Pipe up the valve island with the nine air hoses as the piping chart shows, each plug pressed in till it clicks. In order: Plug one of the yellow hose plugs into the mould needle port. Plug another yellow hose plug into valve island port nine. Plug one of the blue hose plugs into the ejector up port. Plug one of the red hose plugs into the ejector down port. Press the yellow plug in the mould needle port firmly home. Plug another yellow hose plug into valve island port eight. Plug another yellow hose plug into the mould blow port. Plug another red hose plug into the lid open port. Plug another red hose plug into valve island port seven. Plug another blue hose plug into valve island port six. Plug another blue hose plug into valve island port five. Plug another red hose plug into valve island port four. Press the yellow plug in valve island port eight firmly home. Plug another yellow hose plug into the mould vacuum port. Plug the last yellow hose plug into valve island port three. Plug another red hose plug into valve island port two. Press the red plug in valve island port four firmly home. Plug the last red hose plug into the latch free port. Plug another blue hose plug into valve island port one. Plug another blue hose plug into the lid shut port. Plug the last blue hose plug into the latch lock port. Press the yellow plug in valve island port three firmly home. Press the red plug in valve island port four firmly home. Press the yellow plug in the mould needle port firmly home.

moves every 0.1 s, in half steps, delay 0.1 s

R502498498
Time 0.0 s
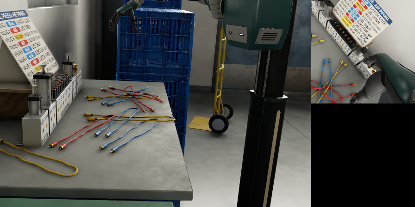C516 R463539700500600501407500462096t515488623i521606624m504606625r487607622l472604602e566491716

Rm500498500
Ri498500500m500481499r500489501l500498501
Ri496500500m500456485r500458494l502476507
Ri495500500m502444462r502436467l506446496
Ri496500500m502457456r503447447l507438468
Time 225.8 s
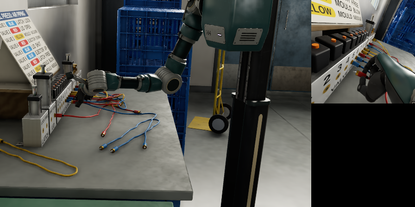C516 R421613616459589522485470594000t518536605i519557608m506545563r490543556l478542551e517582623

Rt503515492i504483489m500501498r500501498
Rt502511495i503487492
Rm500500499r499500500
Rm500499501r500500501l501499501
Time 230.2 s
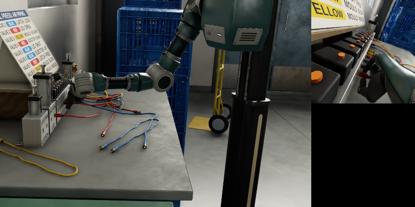C516 R412613615459588526492469595008t516532606i518564608m506545564r490542557l478541551e508578616

Ri500501500m500500506r500499504l500499503
R504496498t501499500m500500506l500500506
R516482495t501500500i500499500m500499505r500498503
R533462490r500498503
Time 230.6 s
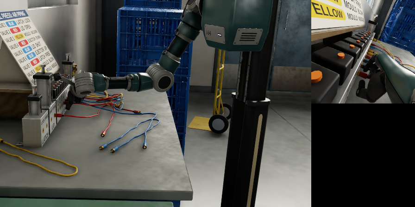C516 R412613615459588526492469595013t517527606i518567608m506544572r490541561l478539556e508578616

R551442484r500499503
R559430481m500500501l501500501e525512513
R561432481r500501501e521510513
R557436483r500501501
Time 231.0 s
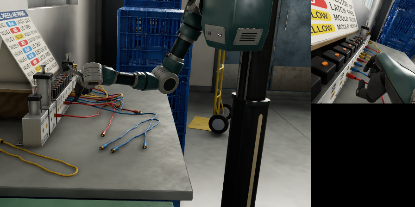C516 R422601612459588525492469595012t517528606i517566608m506543574r490539564l479539559e513581618

R547446486r500501501
R537458488r500500501
R520476493
R508490496
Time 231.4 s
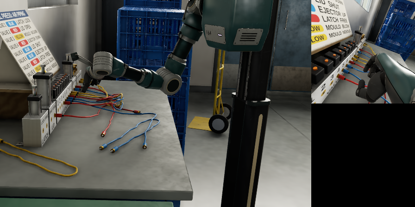C516 R430591610459588525492469595012t517528606i517566608m506543574r490540566l479539560e516582619

hold
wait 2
Rt501499501i500501502
Rt501494509i498509511
Rt501479517i497523517
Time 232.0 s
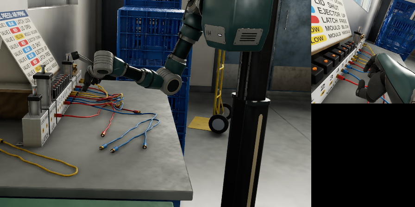C516 R430591609460588526492469595013t517527606i517567608m506543574r491540566l479539560e516582619

Rt500469517i498532514
Rt498468508i500526505
Ri501516499
Rt498490498i501506498
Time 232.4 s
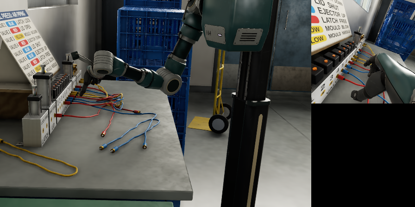C516 R430591609460588526492469595059t518498625i514600626m506544574r491540566l479539560e516582619

Rt498496499
hold
hold
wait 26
R497500526494500502500t500507501i500498500
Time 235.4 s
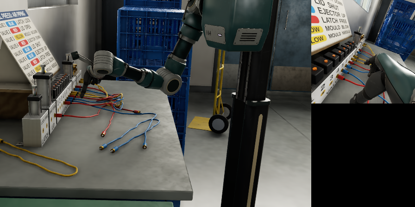C516 R430591609459588526492469595070t515488623i515602625m506544574r491540566l479539560e516582619

R489504556490500504500t500512501i500493500
R484506587484502505500t500516501i500489500e520504541
R479510603482502505500t500513500e526506535
R477508615480502507500t500513500i500491499e524502543
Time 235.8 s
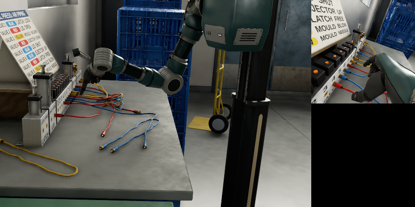C516 R428592619458588520493475597055t515499624i515594626m506544574r491540566l479539560e518582624

R474510617480502507500t500514500i500489500e516498553
R475512609482502507500t500514500i500487500e510494553
R478520591484502507500t500511500i500487500e506494540
R479530557490502506500t500509500i500488500e503496524
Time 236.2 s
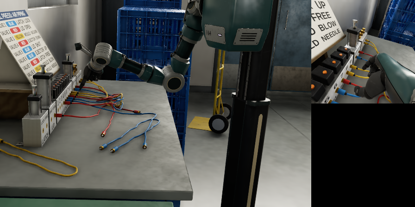C516 R422595644454589507495490599029t515517624i515579625m506544574r491540566l479539560e522582633

R483538525t500508500i500488500
R490528506498500500500t500508500i500490500
Rt500502500i500495500
Rt500503500i500497500
